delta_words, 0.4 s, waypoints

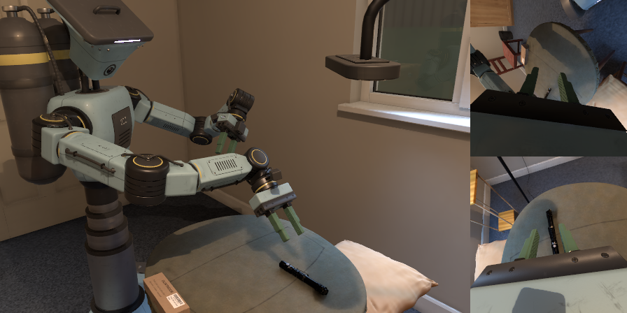R 127 491 845, 44 69 -57, -79 0 -61, 40. L -49 392 1192, -31 72 -63, 57 67 48, 40. Camera 610, -1 32 95, 100 3 0

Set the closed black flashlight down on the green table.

done
